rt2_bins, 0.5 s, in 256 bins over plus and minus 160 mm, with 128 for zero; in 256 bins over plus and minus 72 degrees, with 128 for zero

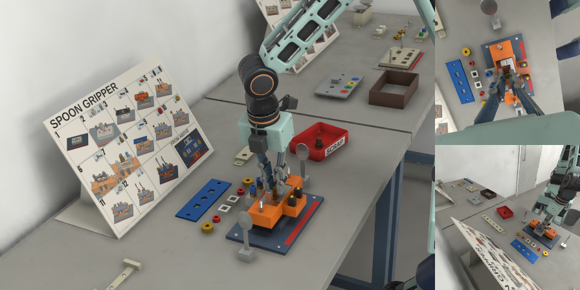R 420 63 94, -4 -19 -98, -98 18 0, 12. Base. Camera 122 1139 814, 32 -82 -48, -94 -32 -8

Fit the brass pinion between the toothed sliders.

0 128 128 129 128 128 128 175 128 128 128
